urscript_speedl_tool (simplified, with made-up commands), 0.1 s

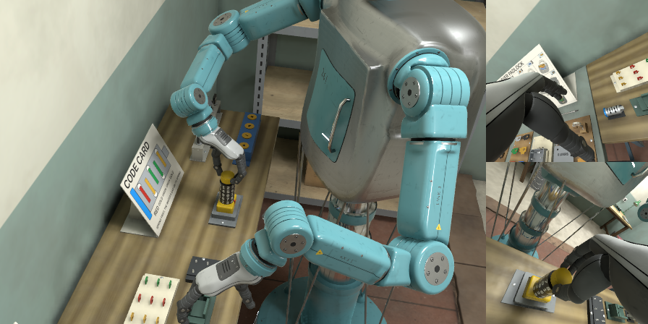R 5 906 1069, 0 100 1, 88 0 -47, 27, tips 15 25 124, 21 68 125, 4 68 125. L -6 803 584, 0 100 0, 97 0 24, 96, tips 15 12 123, 21 -106 124, 4 -106 125. Base. Camera 1833, 3 63 78, 100 -5 0

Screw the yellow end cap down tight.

right: speedl(in_tool([0.000, 0.000, 0.000, 0.01, 0.01, 1.95]), a=5)
right: rq_move(223)
right: set_thumb([0.000, 0.000, 0.000])
right: set_index([0.000, 0.000, 0.000])
right: set_middle([0.000, 0.000, 0.000])
left: speedl(in_tool([0.000, 0.000, 0.000, 0.00, 0.00, 0.00]), a=5)
left: rq_move(0)
left: set_thumb([0.000, 0.000, 0.000])
left: set_index([0.000, 0.000, 0.000])
left: set_middle([0.000, 0.000, 0.000])
set_base([0.000, 0.000, 0.00])
